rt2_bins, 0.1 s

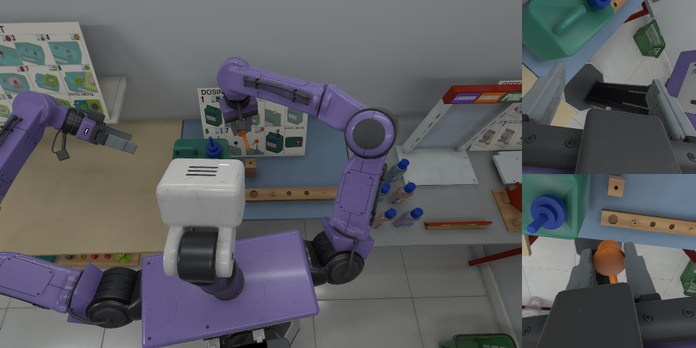R 487 -86 374, -1 -1 -100, 16 -99 0, 34. L 469 230 411, -14 -73 -67, -75 -36 55, 94. Base. Camera -22 -57 1096, 43 -8 -90, -18 -98 0

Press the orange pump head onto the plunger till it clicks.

0 130 146 128 128 128 115 189 128 128 128 128 128 128 0 128 128 128
